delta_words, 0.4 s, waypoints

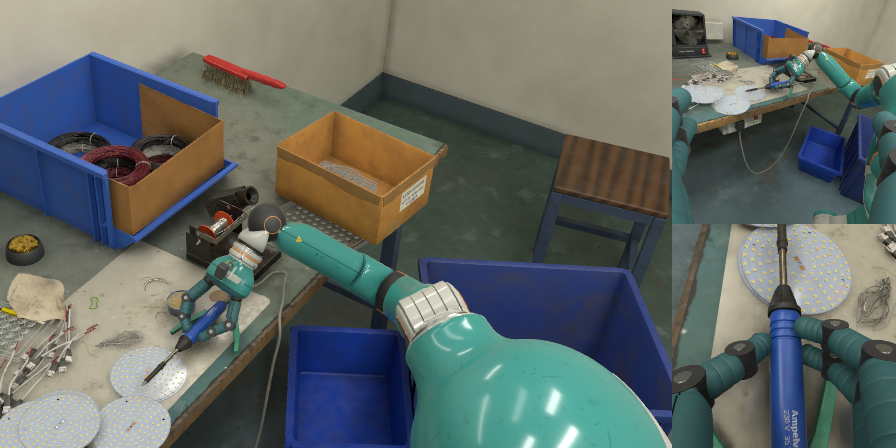R -169 1102 1089, -49 64 -59, -86 -25 45, 15, tips 0 -17 144, 12 15 146, -12 17 146. L 43 843 529, -34 13 93, 93 -11 35, 126, tips 0 75 145, 12 -74 147, -12 -74 147. Camera 1137, 5 61 79, 100 -8 0

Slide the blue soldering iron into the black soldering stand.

R up 25 tipaway 0 close 15t500521490i500484493m500481493 L right 0
